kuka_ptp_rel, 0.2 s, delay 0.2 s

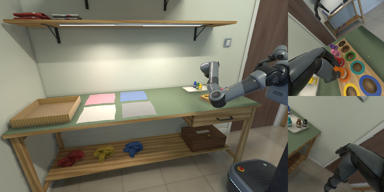R joints 29 61 -8 133 55 -100 48, 520 -249 205, 0 0 -100, 100 0 0, 96, tips 17 -13 122, 29 106 123, 6 107 125, -18 107 121. L joints 11 55 6 123 91 -92 -34, 469 265 94, 0 -1 -100, -30 95 -1, 14, tips 17 -32 123, 25 -61 124, 6 -63 125, -13 -42 57. Torso joints 530. Base. Camera -601 1061 489, 92 -16 -36, -17 -98 -2

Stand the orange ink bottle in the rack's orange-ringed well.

L: PTP_REL {A1 -0.58, A2 -0.25, A3 -0.34, A4 0.01, A5 -0.56, A6 0.47, A7 -0.48}
L: GRIP(0.0)
L: SET_thumb({thumb_x 1.0, thumb_y 0.0, thumb_z 0.4})
L: SET_middle({middle_x 0.0, middle_y 1.6, middle_z -0.6})
L: SET_ring({ring_x -0.2, ring_y -1.4, ring_z -0.4})
